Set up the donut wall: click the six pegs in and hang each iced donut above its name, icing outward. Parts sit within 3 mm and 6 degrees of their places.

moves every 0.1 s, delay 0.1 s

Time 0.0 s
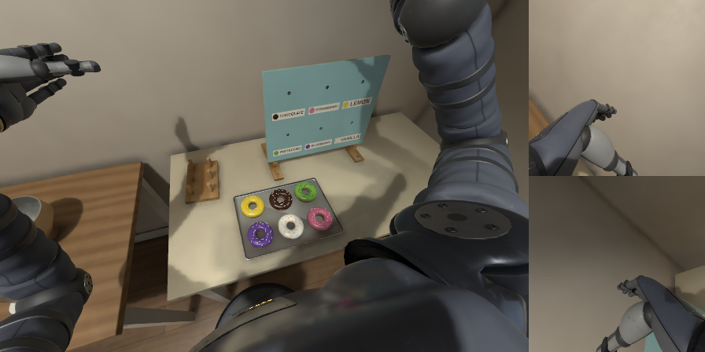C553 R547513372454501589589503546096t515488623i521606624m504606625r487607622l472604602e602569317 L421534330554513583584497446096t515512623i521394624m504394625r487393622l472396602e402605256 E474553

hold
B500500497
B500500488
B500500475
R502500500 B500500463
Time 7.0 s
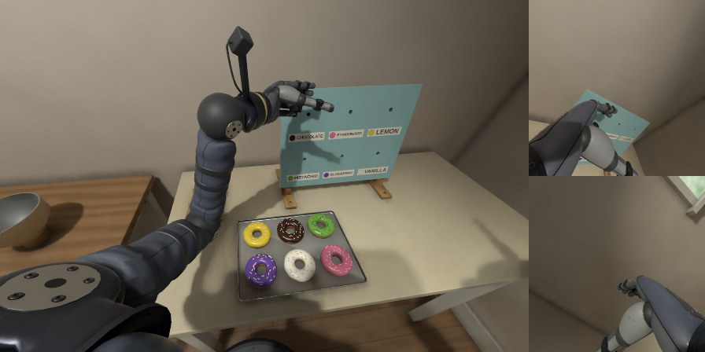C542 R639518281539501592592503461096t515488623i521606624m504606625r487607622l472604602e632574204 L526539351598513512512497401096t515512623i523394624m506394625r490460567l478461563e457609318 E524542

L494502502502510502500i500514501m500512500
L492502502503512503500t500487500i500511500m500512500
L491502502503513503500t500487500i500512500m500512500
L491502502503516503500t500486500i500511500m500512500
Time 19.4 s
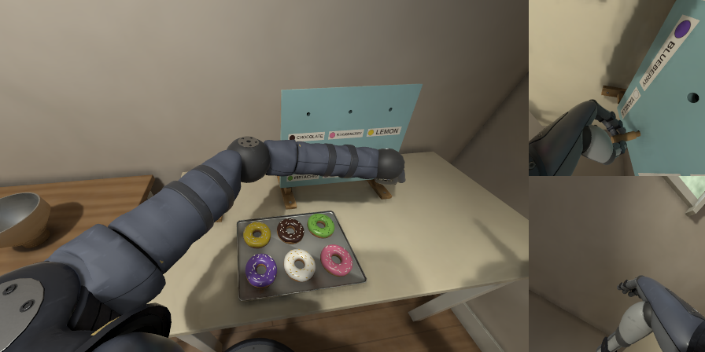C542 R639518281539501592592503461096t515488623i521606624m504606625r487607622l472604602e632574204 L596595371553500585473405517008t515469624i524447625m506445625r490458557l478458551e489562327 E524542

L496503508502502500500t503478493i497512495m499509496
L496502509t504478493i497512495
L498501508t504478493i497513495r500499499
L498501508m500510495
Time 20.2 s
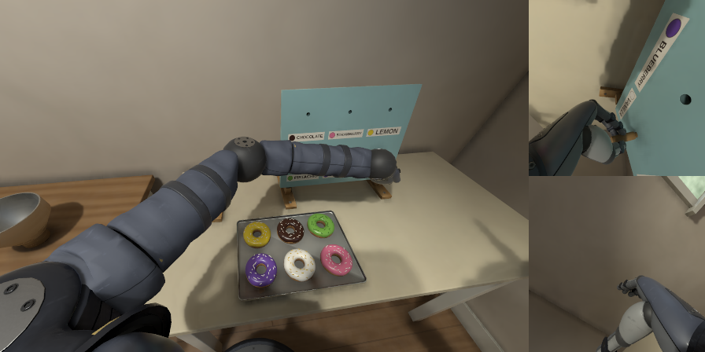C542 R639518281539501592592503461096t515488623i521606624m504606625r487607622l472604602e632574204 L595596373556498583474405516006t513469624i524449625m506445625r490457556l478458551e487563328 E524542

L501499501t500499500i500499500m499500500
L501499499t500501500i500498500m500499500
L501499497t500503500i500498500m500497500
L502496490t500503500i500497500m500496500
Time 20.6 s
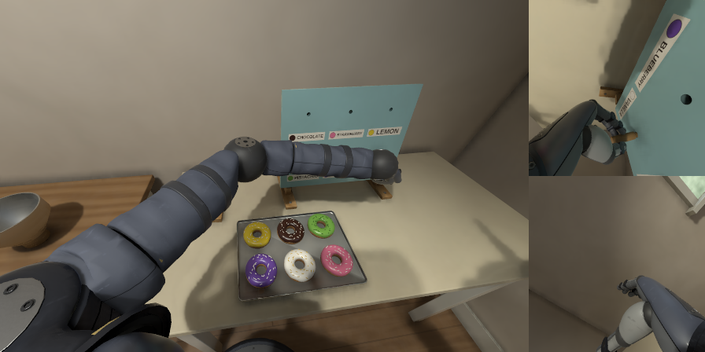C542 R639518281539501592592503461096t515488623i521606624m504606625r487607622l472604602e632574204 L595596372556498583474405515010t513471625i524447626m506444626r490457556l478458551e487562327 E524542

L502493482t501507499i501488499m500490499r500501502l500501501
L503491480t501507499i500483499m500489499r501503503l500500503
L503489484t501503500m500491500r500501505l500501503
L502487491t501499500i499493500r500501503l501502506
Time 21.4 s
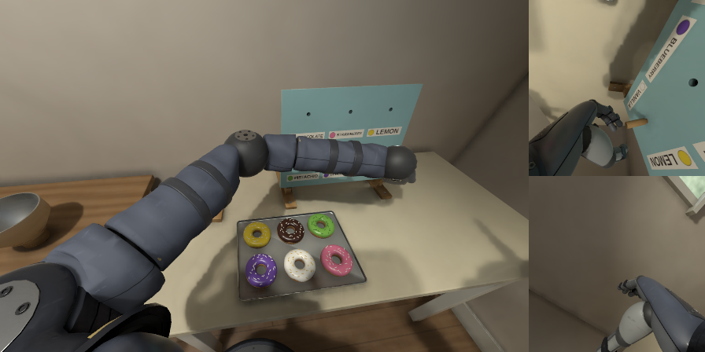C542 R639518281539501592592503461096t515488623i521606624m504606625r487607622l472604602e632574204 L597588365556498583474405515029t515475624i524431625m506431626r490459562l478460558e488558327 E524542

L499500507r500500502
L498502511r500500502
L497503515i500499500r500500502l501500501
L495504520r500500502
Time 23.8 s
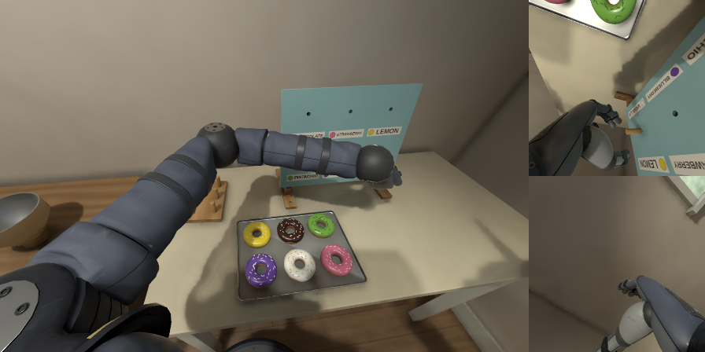C542 R639518281539501592592503461096t515488623i521606624m504606625r487607622l472604602e633574204 L578587357551506586465410527045t515483624i524423626m506423626r490459566l479460560e473558334 E524542

L447502491486493492500
L447502492486493492500
L446503494486493493500
L446504495486493493500
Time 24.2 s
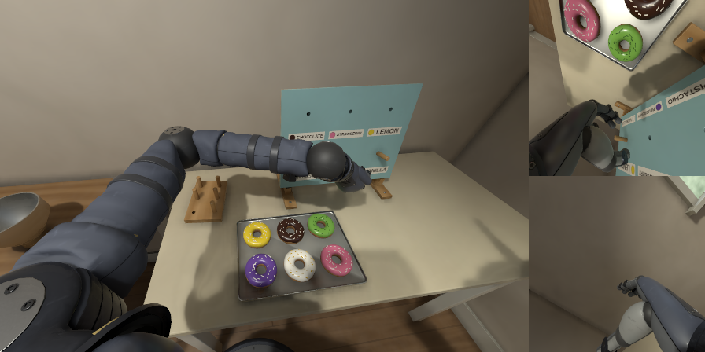C542 R639518281539501592592503461096t515488623i521606624m504606625r487607622l472604602e632574204 L555588353544518588451422540045t515483624i524423626m506423626r490459566l479460560e451562337 E524542

L446504495486493492500
L446504495486493492500
L446504495486493492500
L446505496486493493500
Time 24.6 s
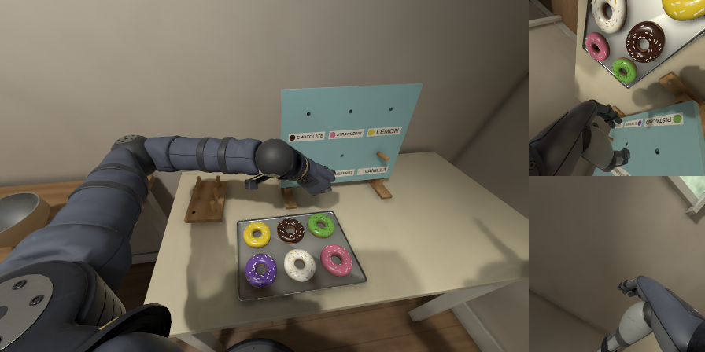C542 R639518281539501592592503461096t515488623i521606624m504606625r487607622l472604602e632574204 L531590351538531587439438549045t515483624i524423626m506423626r490459566l479460560e427565334 E524542

L447506496486493493500e441496472
L447506496486493492500
L447505497486494492500
L447506497486494493500
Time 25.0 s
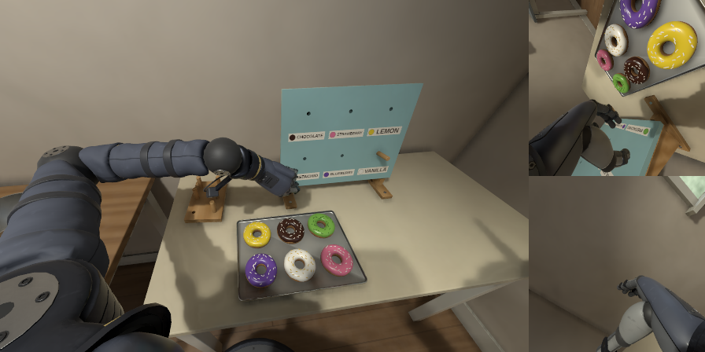C542 R639517281539501592592503461096t515488623i521606624m504606625r487607622l472604602e632574204 L508593348534545583427457553045t515483624i524423626m506423626r490459566l479460560e401564321 E524542

L447507497487493493500
L447509498487493493500
L447510498486494493500
L448511498486494492500
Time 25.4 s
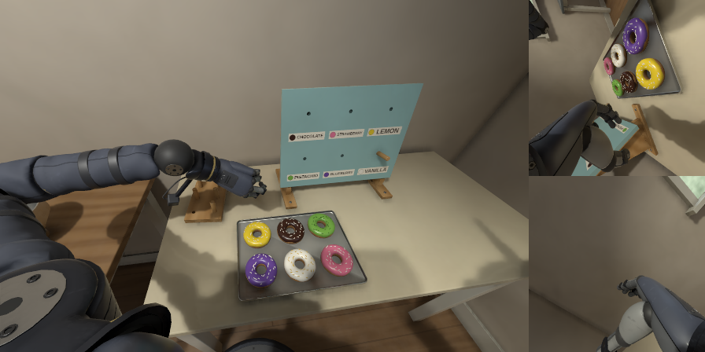C542 R639517281539501592592503461096t515488623i521606624m504606625r487607622l472604602e633574204 L488596347532556577419474553045t515483624i524423626m506423626r490459566l479460560e380559300 E524542

L448513499486493492500
L450516499487493493500
L454520499489495494500
L468523499493497496500
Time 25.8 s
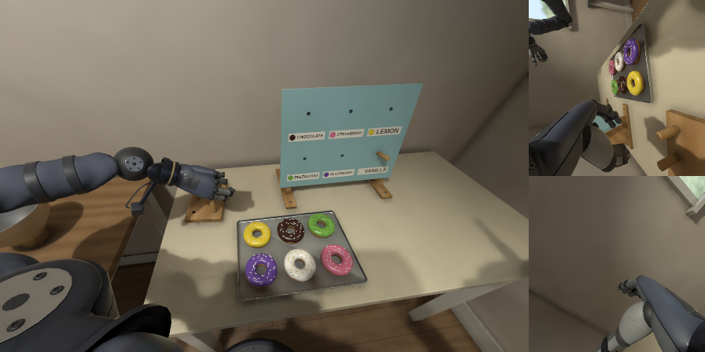C542 R639517281539501592592503461096t515488623i521606624m504606625r487607622l472604602e633574204 L463604346532568566412496547045t515483624i524423626m506423626r490459566l479460560e370552278 E524542

L483522499
L493514499499500500500
R500500500
L500500500
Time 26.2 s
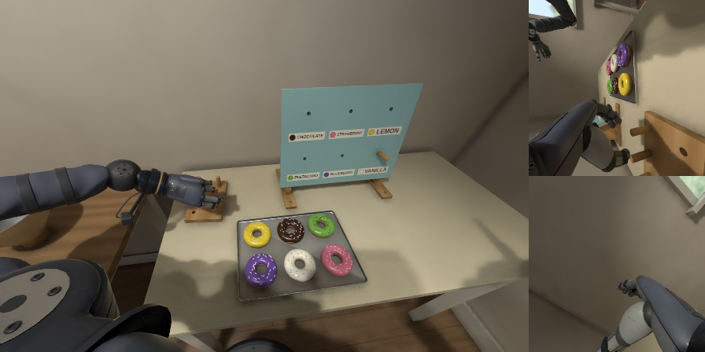C542 R639517281539501592592503461096t515488623i521606624m504606625r487607622l472604602e633574204 L455611345533570564411500546045t515483624i524423626m506423626r490459566l479460560e368551273 E524542

hold
L501501500t500495500i500505500m500505500
L502508500t500494500
L503516499i500505500m500505500
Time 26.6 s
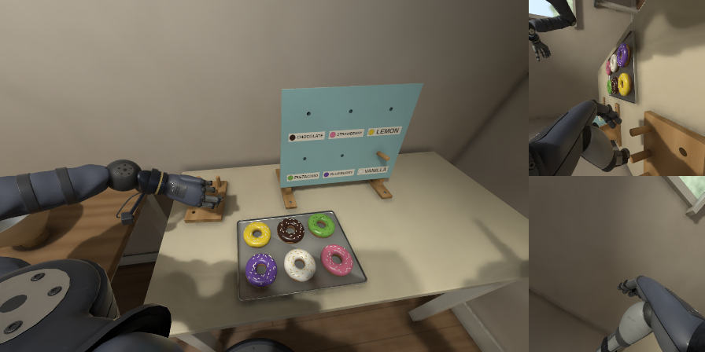C542 R639517281539501592592503461096t515488623i521606624m504606625r487607622l472604602e633574204 L456611345533570564411500546041t515481624i524425626m506425626r490459566l479460560e368551273 E524542

L502521499t500496500i500506500m500506500
L500520500t500496500i500506500m500506500
L499515500i500506500m500506500
L500509500t500496500i500506500m500506500
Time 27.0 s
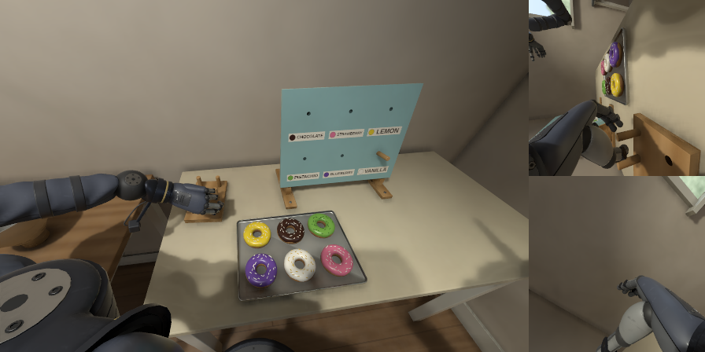C542 R639517281539501592592503461096t515488623i521606624m504606625r487607622l472604602e633574204 L456620345533570564411500546028t515476624i524432626m506432626r490459566l479460560e369553276 E524542

Lt500496500i500506500m500506500
Lt500496500i500506500m500506500
Lt500496500i500506500m500506500
Lt500495500i500506500m500506500
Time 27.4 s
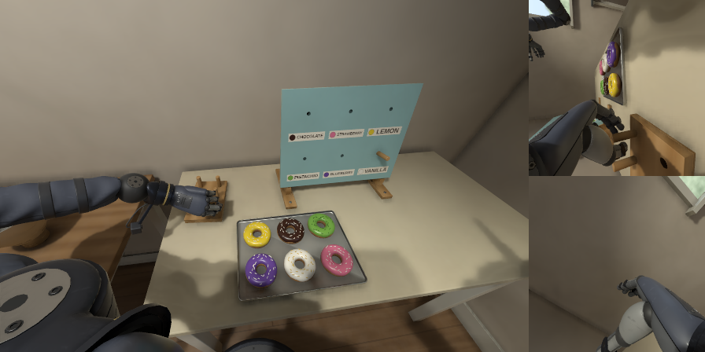C542 R639517281539501592592503461096t515488623i521606624m504606625r487607622l472604602e633574204 L456621345533570564411500546017t515471624i524439626m506439626r490459566l479460560e369553277 E524542

Lt500495500i500506500m500506500
Lt500495500i500506500m500506500
Lt500499499i500502499m500504499
Lt501494498i499503498m500502498l500500499
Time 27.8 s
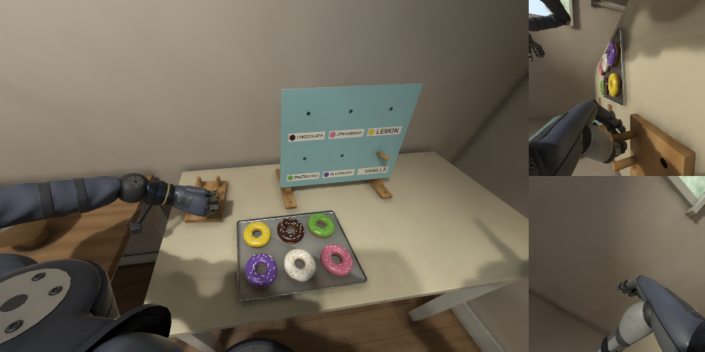C542 R639517281539501592592503461096t515488623i521606624m504606625r487607622l472604602e633574204 L456621345533570564411500546010t515469625i524444627m506445626r490459566l479460560e369553277 E524542

Lt501488496i498505497m500503497r500500497l500500497
Lt501488497i499505498
L500498500
L501488500t501491498r500500497l501500498
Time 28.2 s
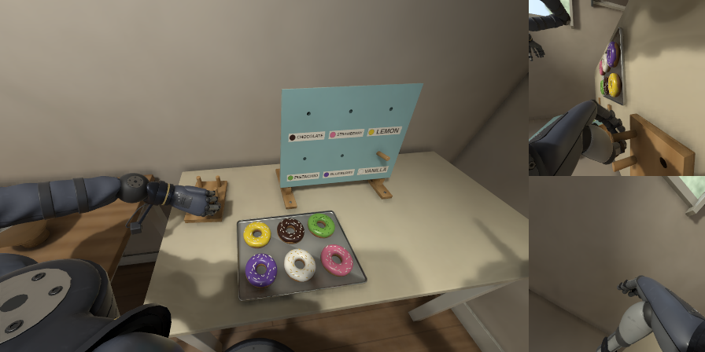C542 R639517281539501592592503461096t515488623i521606624m504606625r487607622l472604602e633574204 L456621345533570563411500546008t515468624i524443625m506445625r490459563l479460557e369553277 E524542

L504476500l501499498
L517470500504502503500
L531471500508504505500r500500497l500500498
L541476500512506507500
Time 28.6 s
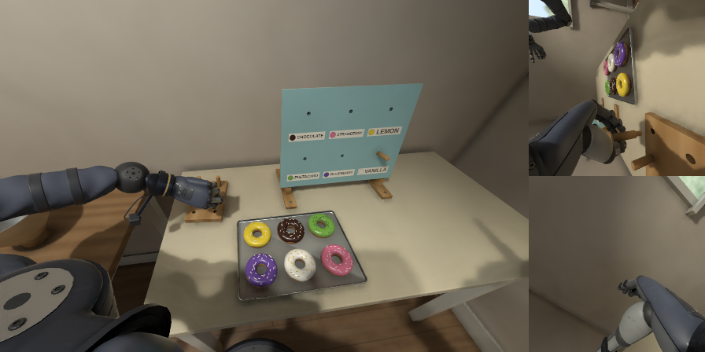C542 R639517281539501592592503461096t515488623i521606624m504606625r487607622l472604602e633574204 L461611345532568566412495547008t515468624i525443626m506445625r490459561l479460555e369552276 E524542

L543482500514507508500l500500498
L544487501514507508500r500499497l500499498
L544489501515506508500
L544489502515506508500e525517545
